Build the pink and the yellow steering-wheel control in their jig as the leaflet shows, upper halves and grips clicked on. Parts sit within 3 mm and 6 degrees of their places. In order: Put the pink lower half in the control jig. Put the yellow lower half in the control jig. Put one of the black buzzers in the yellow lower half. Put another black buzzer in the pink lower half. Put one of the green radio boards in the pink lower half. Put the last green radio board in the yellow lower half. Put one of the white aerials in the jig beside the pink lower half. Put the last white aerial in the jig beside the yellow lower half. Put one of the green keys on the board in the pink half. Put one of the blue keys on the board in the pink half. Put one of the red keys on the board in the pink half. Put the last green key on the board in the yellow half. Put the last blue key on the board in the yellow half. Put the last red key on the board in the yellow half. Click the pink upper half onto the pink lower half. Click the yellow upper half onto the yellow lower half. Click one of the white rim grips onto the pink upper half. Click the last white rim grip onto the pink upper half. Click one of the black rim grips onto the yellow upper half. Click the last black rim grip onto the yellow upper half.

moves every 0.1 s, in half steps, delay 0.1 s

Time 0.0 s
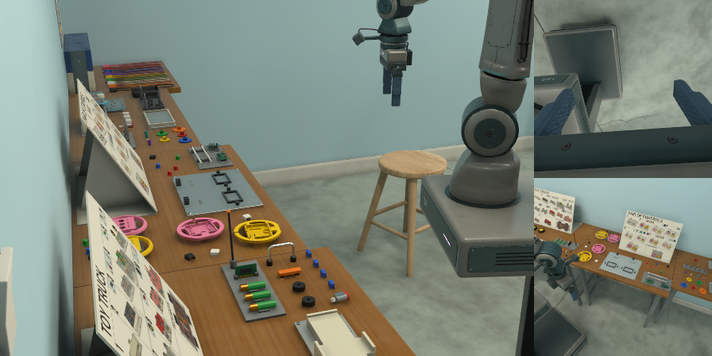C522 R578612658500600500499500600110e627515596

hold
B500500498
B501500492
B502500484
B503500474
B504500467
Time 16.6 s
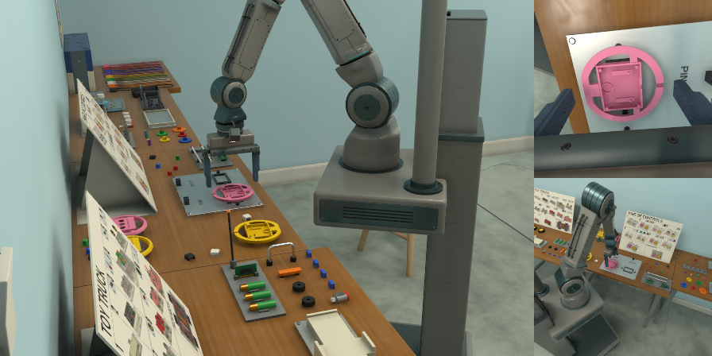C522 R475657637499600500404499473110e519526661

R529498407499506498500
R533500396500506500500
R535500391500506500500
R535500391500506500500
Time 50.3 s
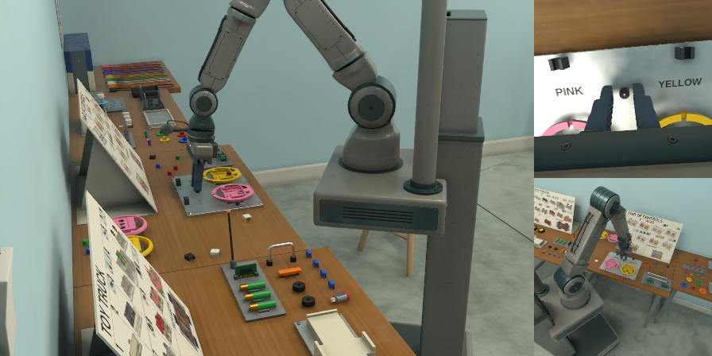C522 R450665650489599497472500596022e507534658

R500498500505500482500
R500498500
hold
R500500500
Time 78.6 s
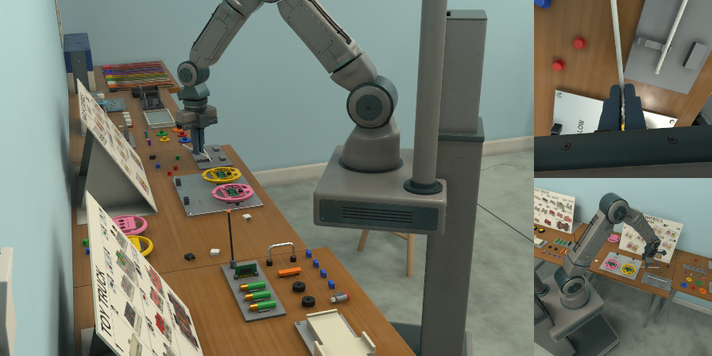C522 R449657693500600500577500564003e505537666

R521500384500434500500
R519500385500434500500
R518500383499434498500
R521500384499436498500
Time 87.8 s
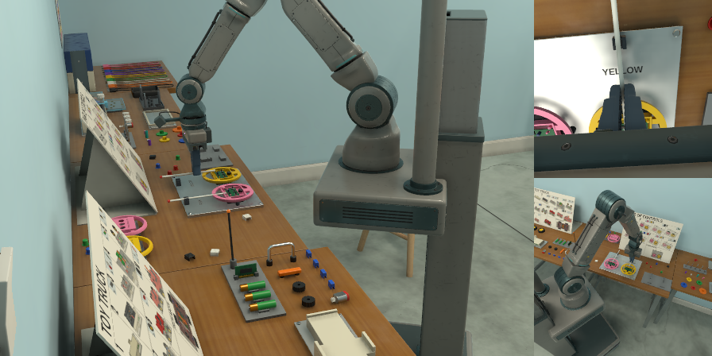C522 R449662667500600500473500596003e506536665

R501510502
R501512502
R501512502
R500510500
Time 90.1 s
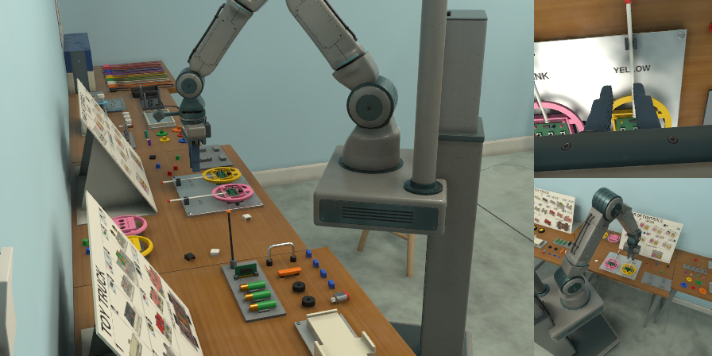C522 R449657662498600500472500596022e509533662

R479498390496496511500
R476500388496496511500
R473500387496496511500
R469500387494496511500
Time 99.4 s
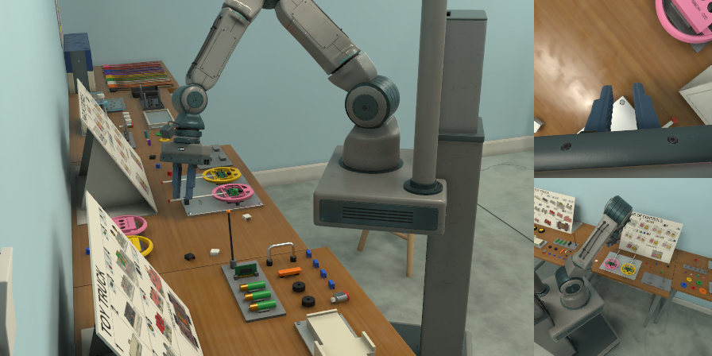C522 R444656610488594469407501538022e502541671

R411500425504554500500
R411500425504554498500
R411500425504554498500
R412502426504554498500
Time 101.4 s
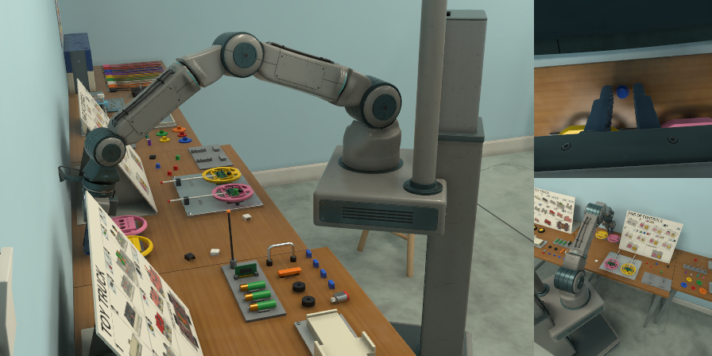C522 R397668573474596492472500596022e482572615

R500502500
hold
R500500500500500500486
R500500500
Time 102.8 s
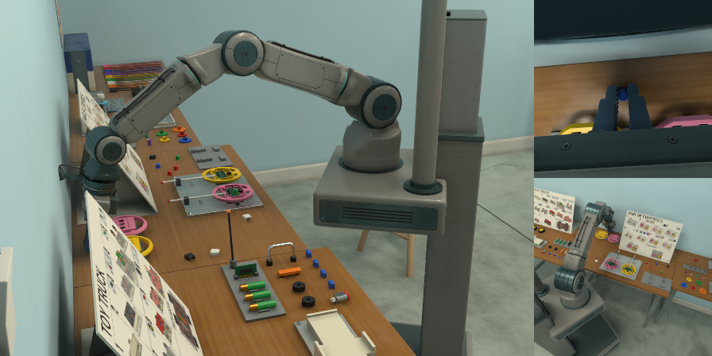C522 R398665573474596493473500596011e483571615

R544452532500518500500
R561462549500530500500
R572478563502542499500
R579490573502548499500
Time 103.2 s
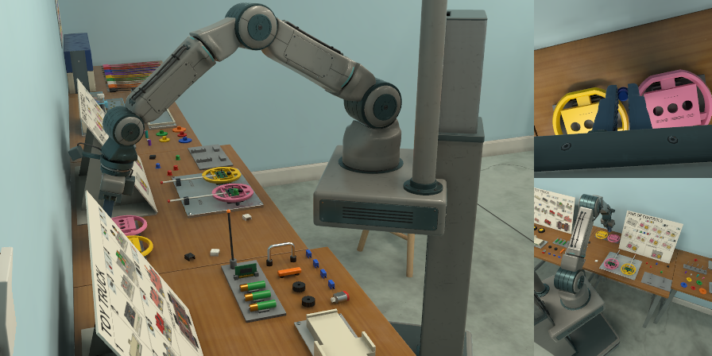C522 R408657581472596497489500599011e490557617

R585498577501552497500
R586500579499552498500
R583500578502552499500
R583500578502552499500
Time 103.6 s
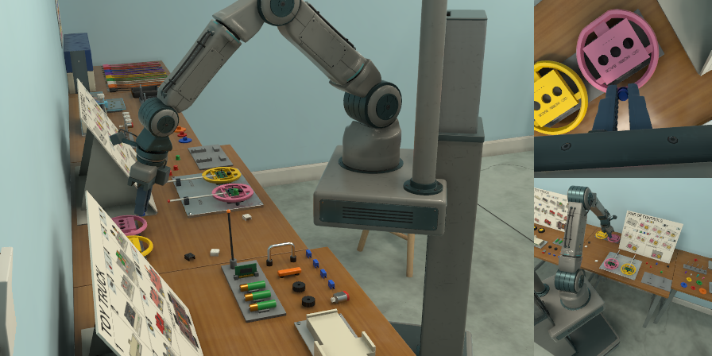C522 R426656597473596506526501597011e503544616

R585500577502552499500
R585500577502552499500
R584500575501552497500
R584500575501552497500
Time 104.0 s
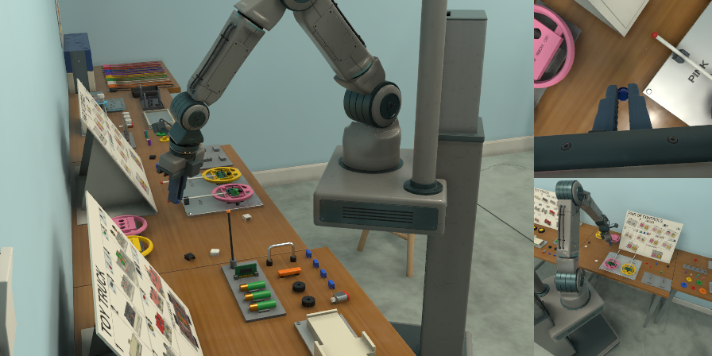C522 R444656613477596516560500580011e514535615

R585500577502552499500
R587500576502552499500e537474513
R586500575500550500500e533476518
R578500572500548500500
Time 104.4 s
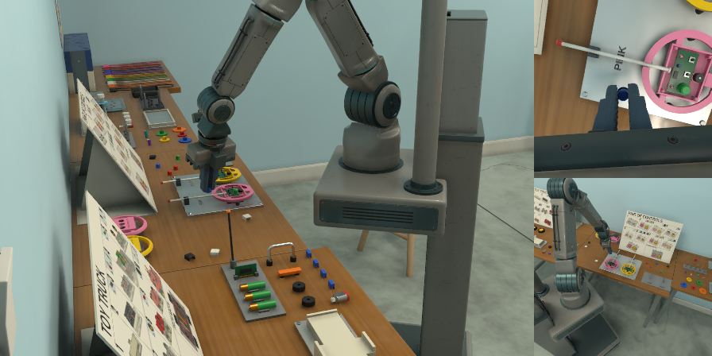C522 R462656629485596523585500553011e523530616

R565500558502540499500
R548502541501530497500
R527506525499516498500
R511510515500506500500
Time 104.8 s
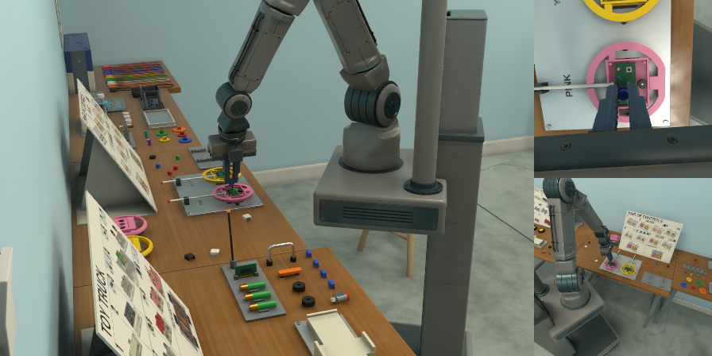C522 R475656639492596526596500529011e527527619

hold
hold
R500500500
hold
R500502500
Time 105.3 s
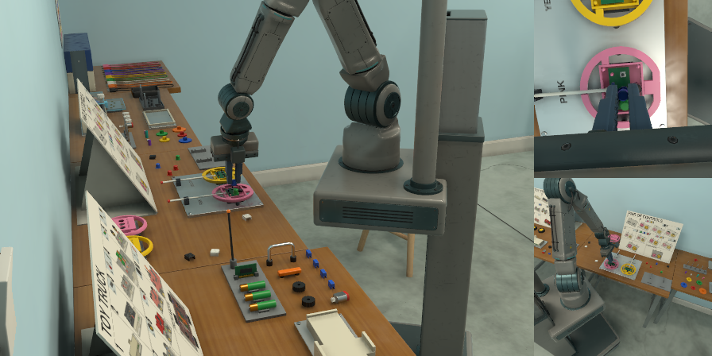C522 R475657641492596526596500528011e527527619

R501504502
R502508504
R501512502
R500512500
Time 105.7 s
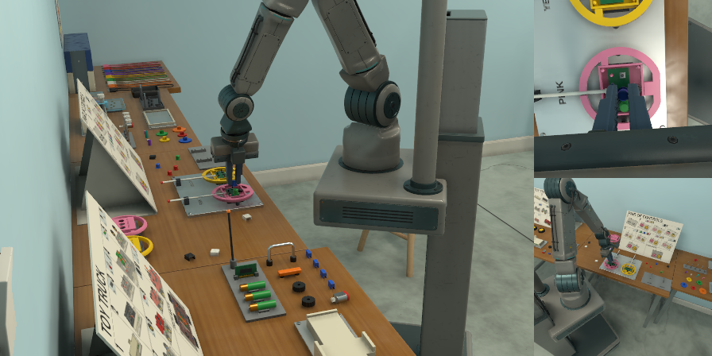C522 R475658641492596526596500528011e526527618

R500512500
R500512500
R500510500
R498508501
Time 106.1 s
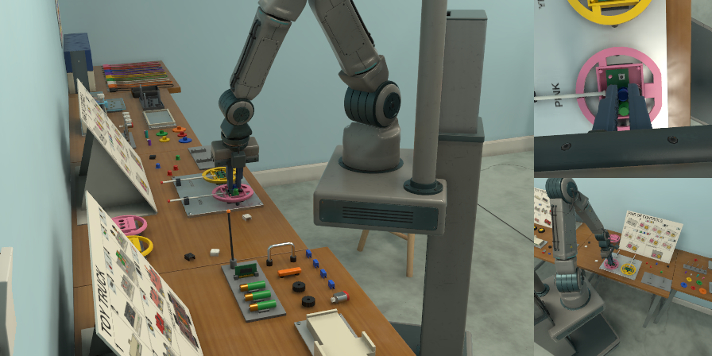C522 R476661641492596526596500528011e524529617

hold
hold
R500500500
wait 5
R500500500500500500510
R500500500500500500507
hold
hold
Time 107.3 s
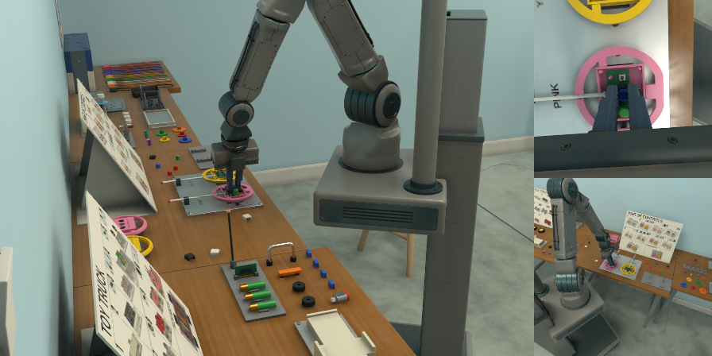C522 R475662641492596526596500528011e523529617

hold
hold
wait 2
R501490497
R503480496
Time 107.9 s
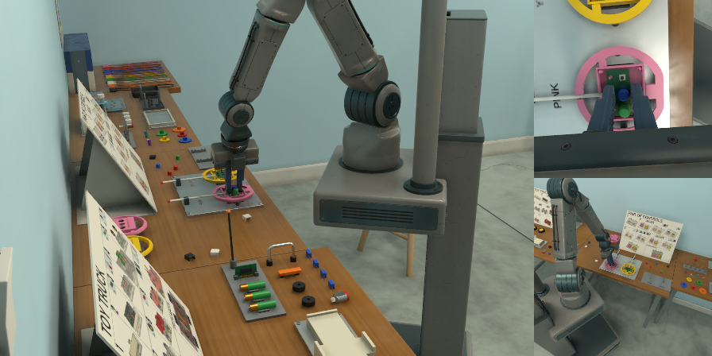C522 R475662641492596526596500528018e523529617

R499472498
R491470504499500498504
R471480523495500498500
R454492544492500497500
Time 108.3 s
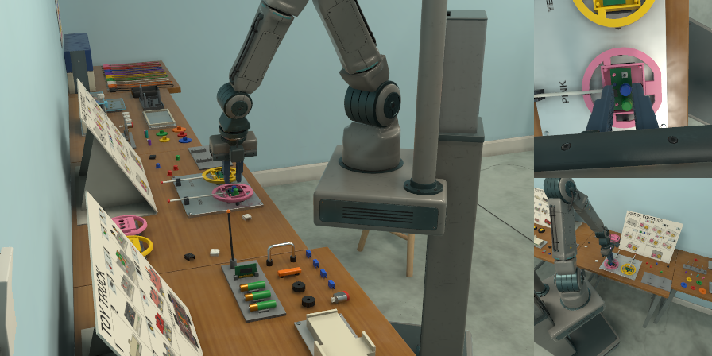C522 R474656641493596526596500528022e527527619

R437500563490500498500
R426500572489500496500
R422500579488500497500
R422502579488500497500
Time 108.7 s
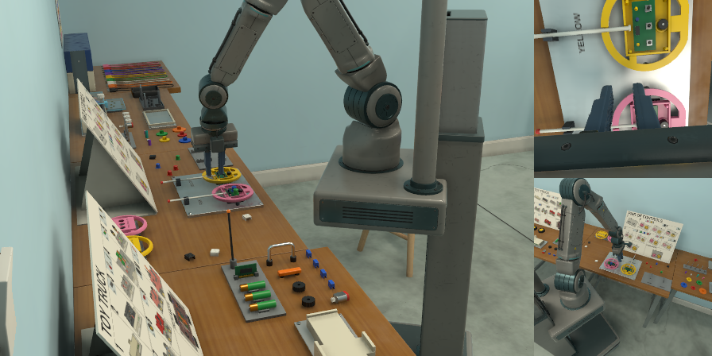C522 R461656654495598519596500528022e518528630

R422500579488500497500
R422500579488500497500
R422500579488500497500
R424504578488500497500
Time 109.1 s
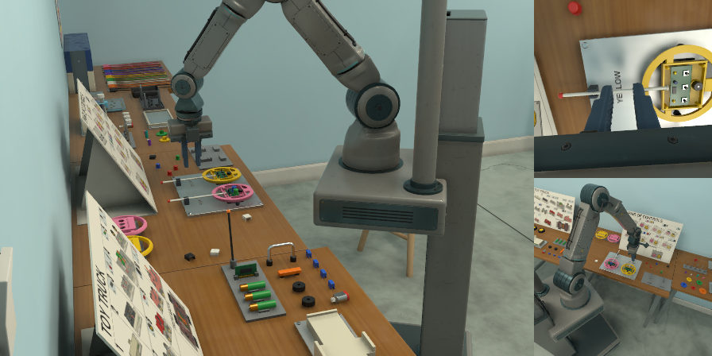C522 R445656671498599510596499528022e506534643

R428514572488500497500
R436524566488500499500
R452524549491500500500
R470520530
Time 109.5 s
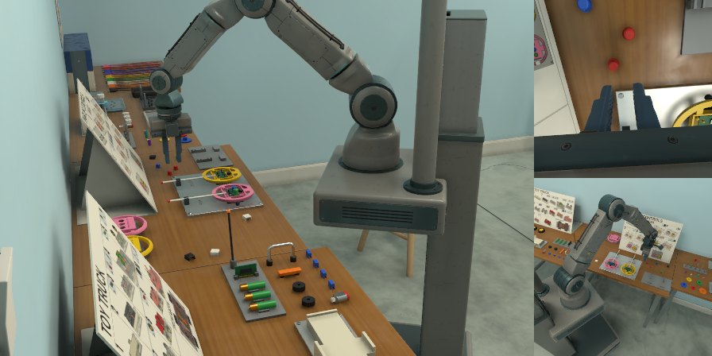C522 R430659686500600501596500528022e494544657

R486512513
hold
hold
hold
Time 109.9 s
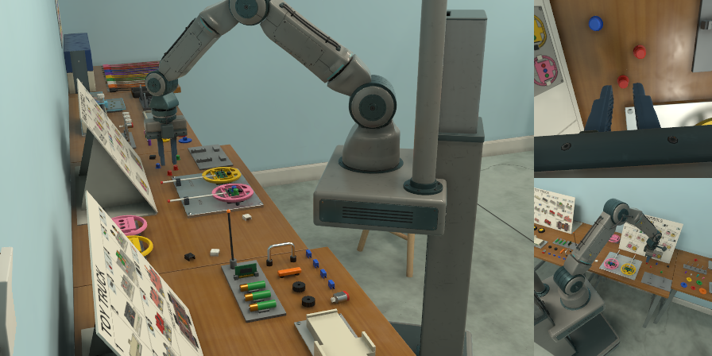C522 R428662689500600500596500528022e491549660

R500504500
R502512499
R502524499
R500530500
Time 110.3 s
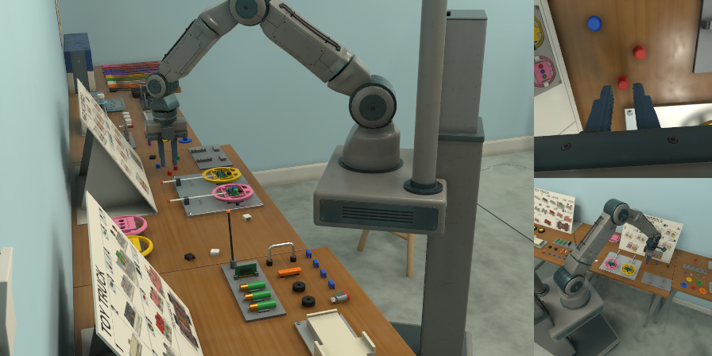C522 R428663688500600500596500528022e491549660

R500528500
R500520500
hold
hold
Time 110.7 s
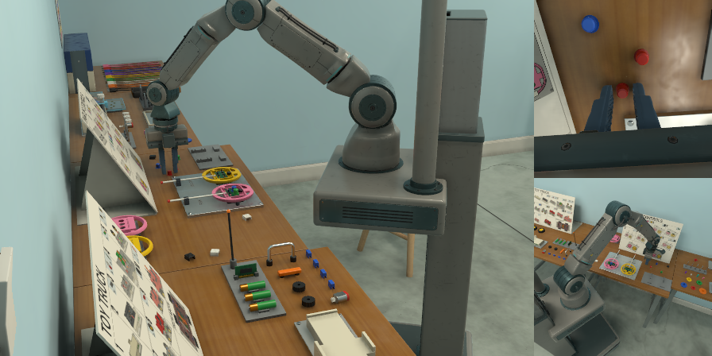C522 R428668688500600500596500528022e489552661

R500500500500500500486
hold
hold
hold
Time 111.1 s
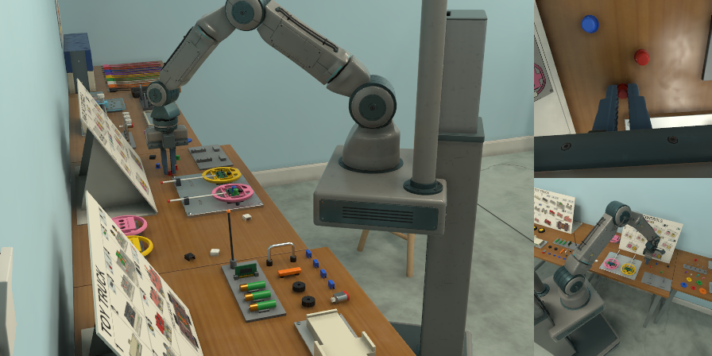C522 R428668688500600500596500528011e488552661

hold
R500498500500500500496
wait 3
R501492502
R502480499
R506460495
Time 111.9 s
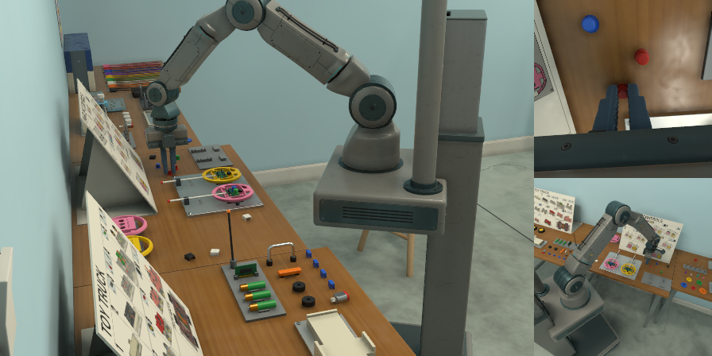C522 R428668688500600500596500528010e489552661

R514448487
R532450469
R552464451
R568480437
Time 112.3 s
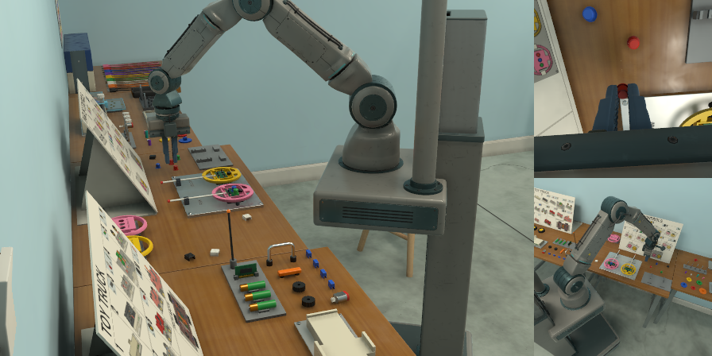C522 R431659685499600500596500528010e494545658

R577492428
R581498424
R583498423
R583498423
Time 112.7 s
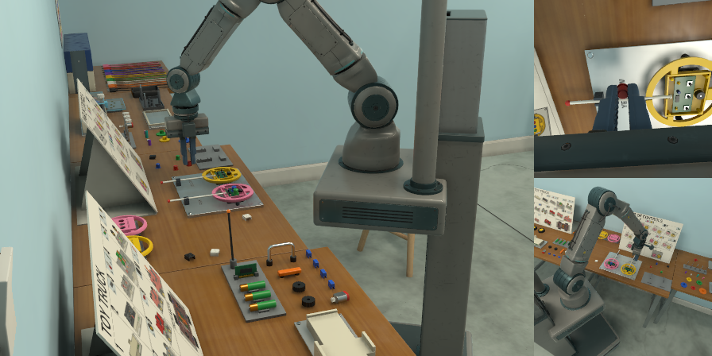C522 R446656671499600500596501528010e505535651

R583500423
R581500424
R577500428
R565500441
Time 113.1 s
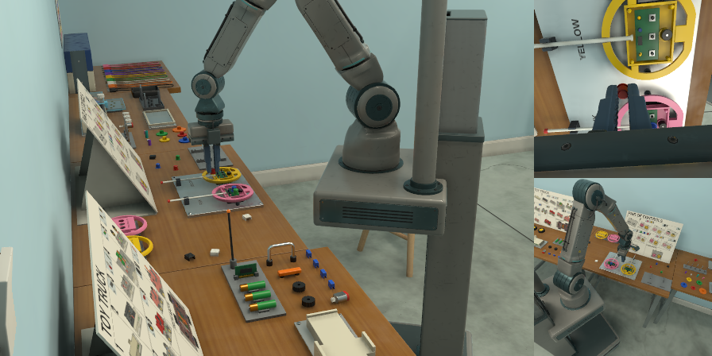C522 R463656654499600500596501528010e516527643

R548502457
R528506476
R511510490
R503508496
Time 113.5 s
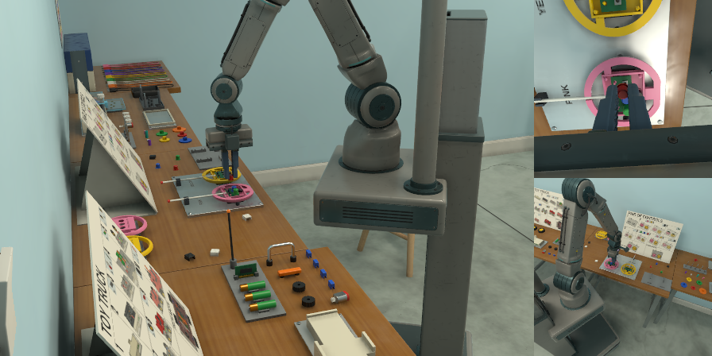C522 R474656645499600500596501528010e522524640

hold
hold
hold
hold
R500504500
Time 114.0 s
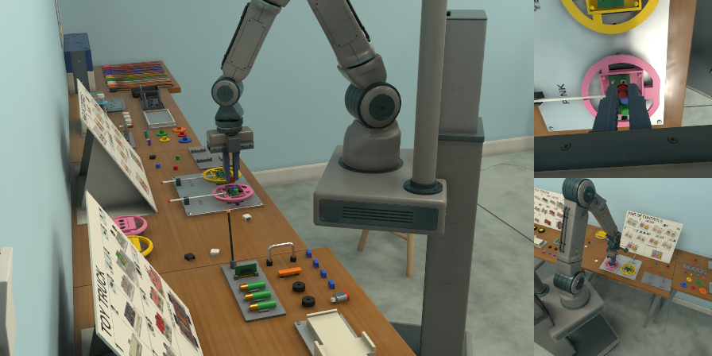C522 R474658644500600500596500528010e521525640

R501510502
R501512502
R500512500
R502512499
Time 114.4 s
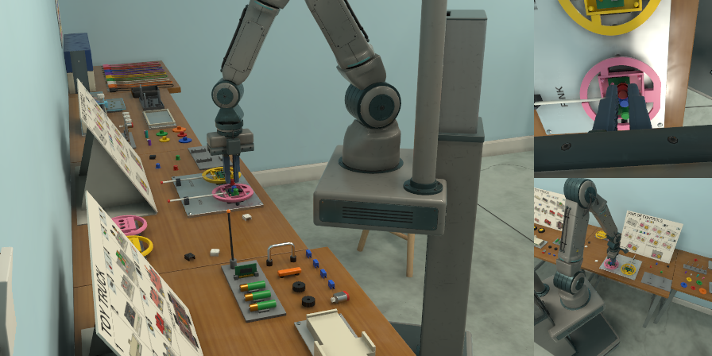C522 R474659645500600500596500528010e520525640

R500512500
R501510502
R500508500
R500506500
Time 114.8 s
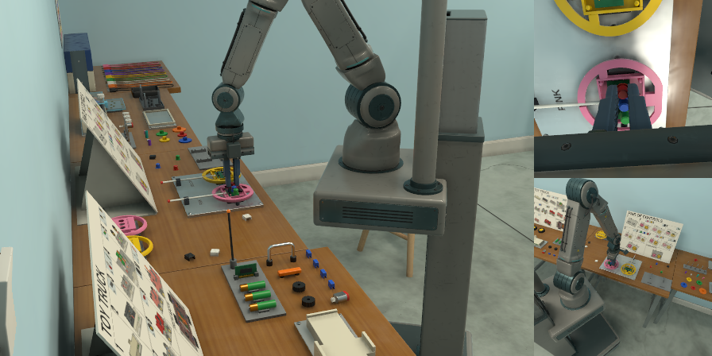C522 R475662645500600500596500528010e518527639

hold
hold
R501500502500502500510
R500500500500502500508
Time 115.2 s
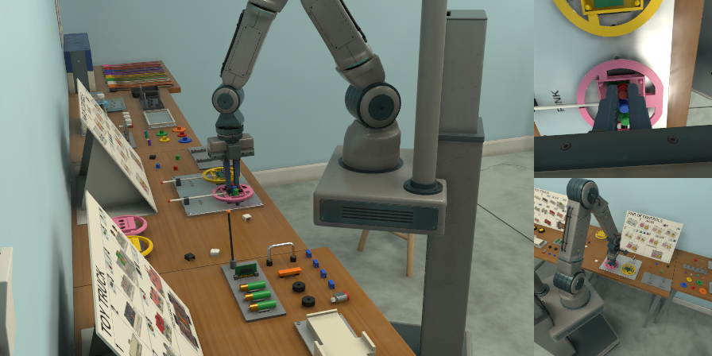C522 R474662644500600500596500528010e517527639

R500500500
hold
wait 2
R500490500
R501478502
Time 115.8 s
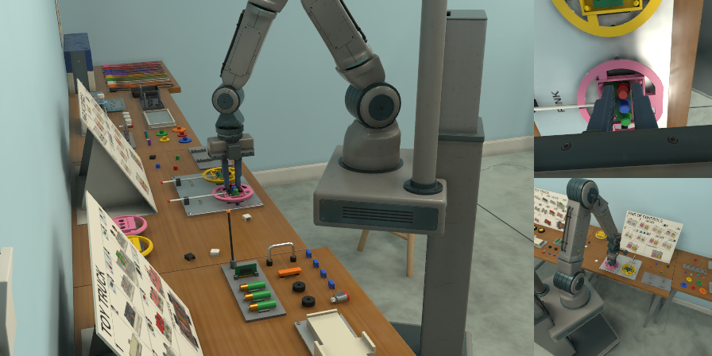C522 R474662645500600500596500527018e517527639

R495470509
R488472521500498500504
R472482544
R457492569
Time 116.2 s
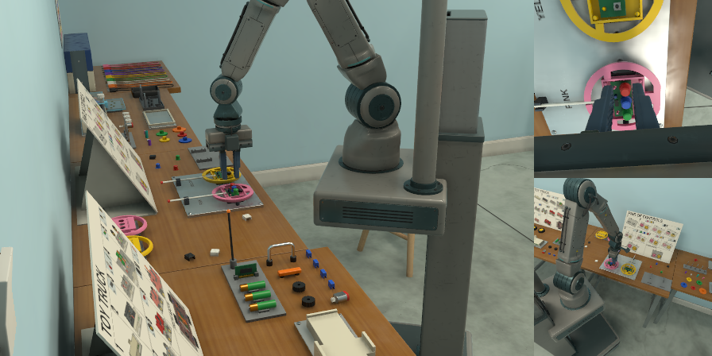C522 R473657648500600500596500528022e521525641

R447500589
R442500598
R441500601
R439500601
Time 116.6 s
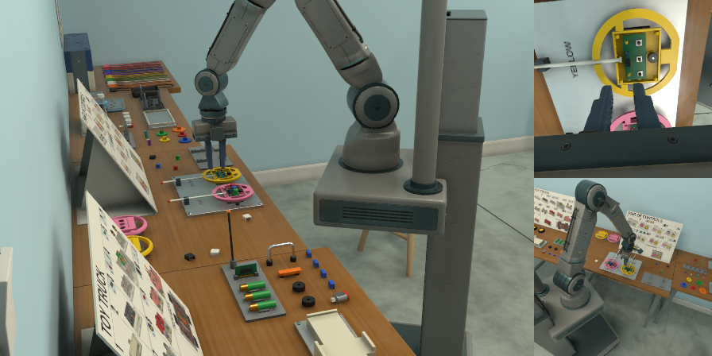C522 R462656666500600500596500528022e515528648

R439502601
R439500601
R439500600
R439500600
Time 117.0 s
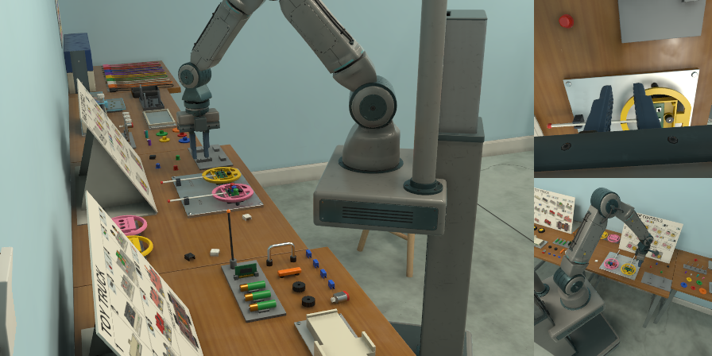C522 R449656687500600500596500528022e506535658

R441502601
R441504601
R443512595
R449522584
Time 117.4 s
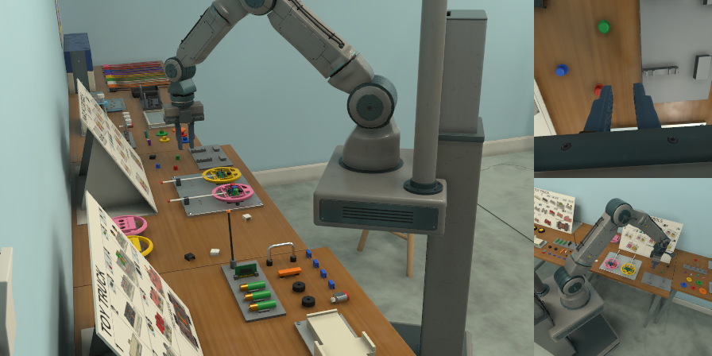C522 R437657708500600500596500528022e497544668

R463526562
R477522540
R489512519
hold
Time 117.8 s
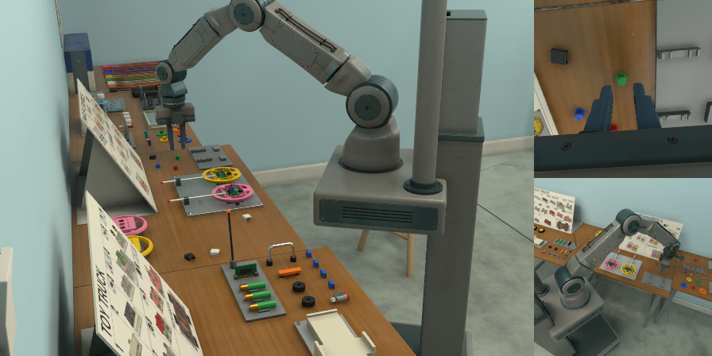C522 R430661720500600500596500528022e491555677

hold
hold
R499506498
R499512498
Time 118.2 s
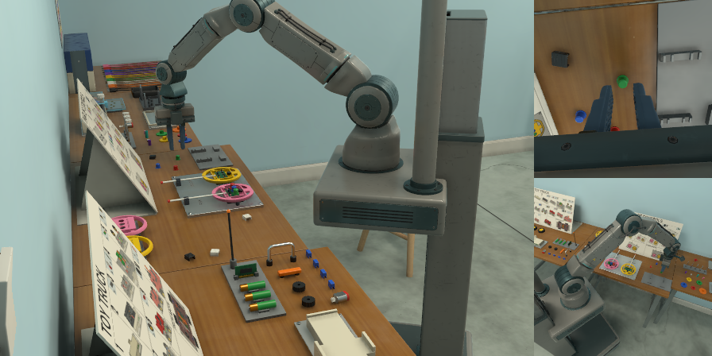C522 R430662720500600500596500528022e490556677

R500524500
R500530500
R500528500
R500518500
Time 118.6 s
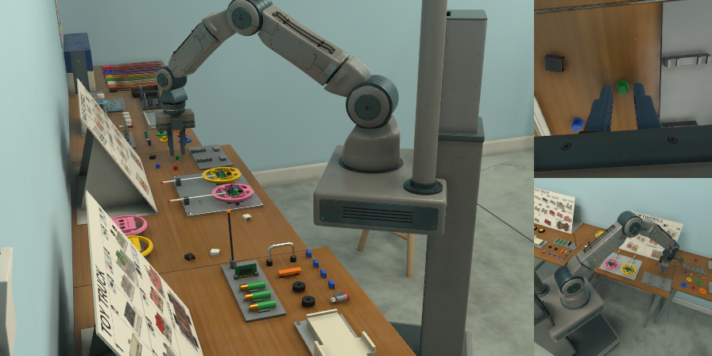C522 R430667720500600500596500528022e489558678

R500508500
hold
hold
R500500500500500500485
hold
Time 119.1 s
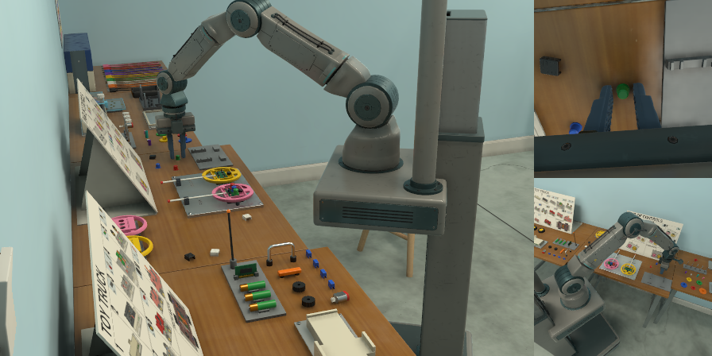C522 R430668720500600500596500528022e488559678

hold
hold
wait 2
R500490500
R502478499
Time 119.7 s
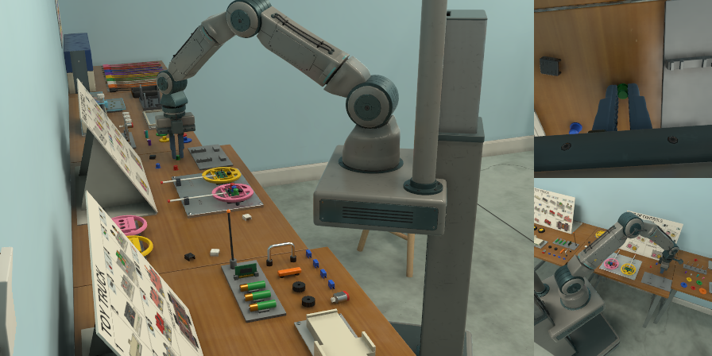C522 R430668720500600500596500528011e488559678

R506460493
R512448483
R527450463
R543462442
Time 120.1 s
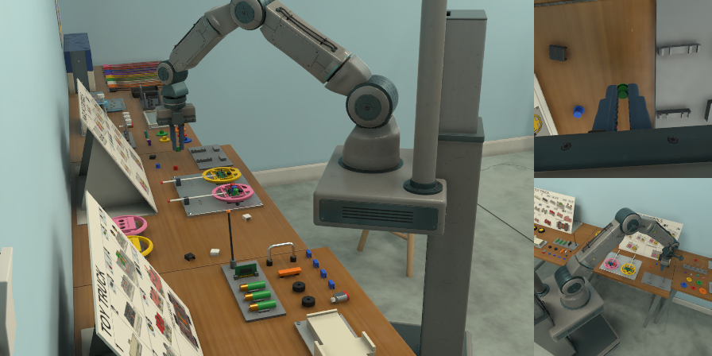C522 R432660718500600500596500528011e491554676

R556480423
R565492412
R568498409
R569498408
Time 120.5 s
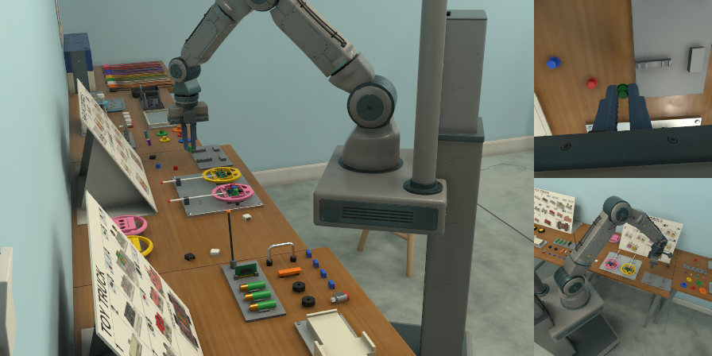C522 R444656701500600500596500528011e499542667

R568500409
R568500409
R568500409
R565500412
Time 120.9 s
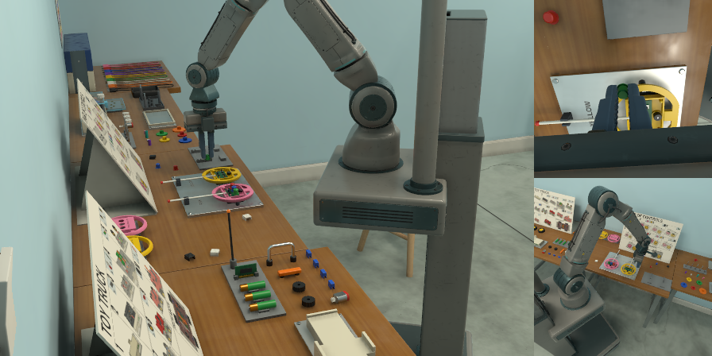C522 R457656682499600500596500528011e509532657

R554500426
R539502446
R521506470
R509510487
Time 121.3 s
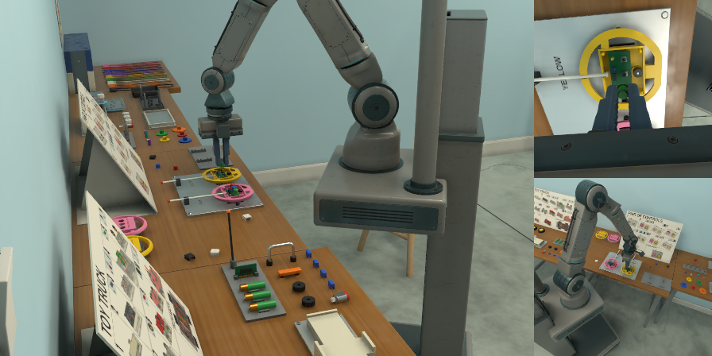C522 R467656668500600500596500528011e516527650

R503508496
hold
R500500500
hold
hold
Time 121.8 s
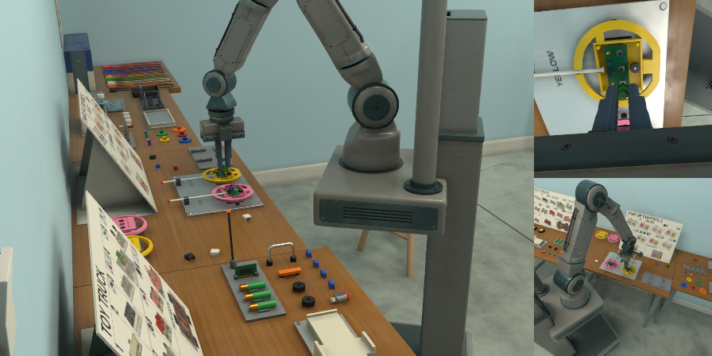C522 R468658667500600500596500528011e516527650

R500504500
R500510500
R502512499
R502512499
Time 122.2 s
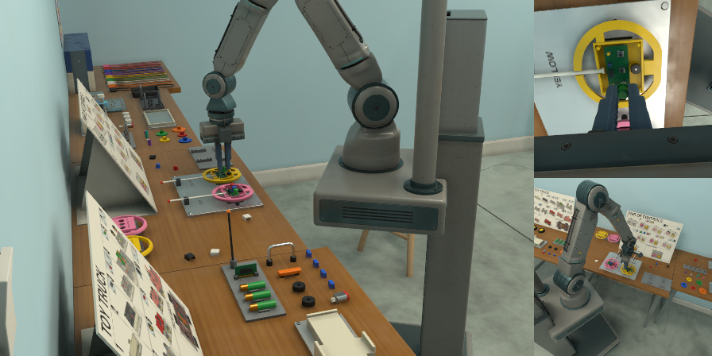C522 R468659667500600500596500528011e515528650

R500512500
R500512500
R500510500
R500508500
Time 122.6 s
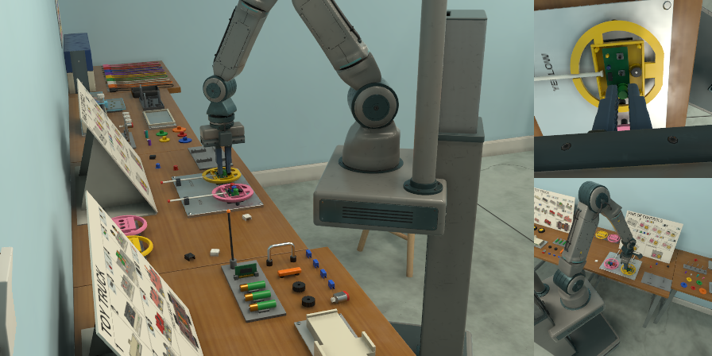C522 R468661667500600500596500528011e513529650

hold
hold
hold
hold
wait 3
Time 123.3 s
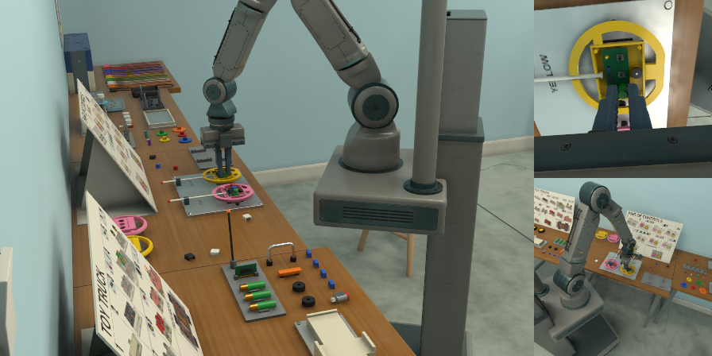C522 R468662667500600500596500528011e512529650

hold
R500500500500500500510
R500500500500500500507
hold
hold
